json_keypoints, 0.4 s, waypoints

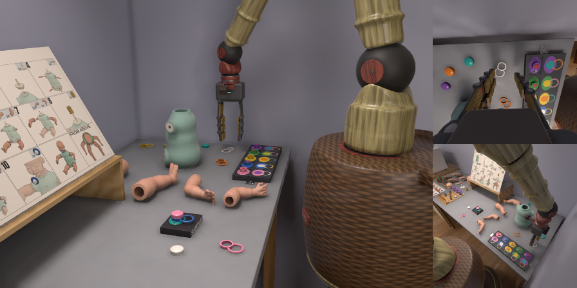R 366 -406 64, -1 1 -100, -96 29 1, 48. Base. Camera 460 936 437, -3 -96 -29, -100 4 -1
{"arm": {"points": [367.2, -407.6, 184.4, 398.2, -416.4, 63.9, 333.4, -396.5, 64.9]}, "base": [0.0, 0.0, 0.000]}

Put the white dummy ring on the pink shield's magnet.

{"arm": {"points": [383.8, -409.7, 169.9, 410.7, -428.7, 49.6, 356.1, -388.4, 50.1]}, "base": [-0.1, -0.2, 0.000]}
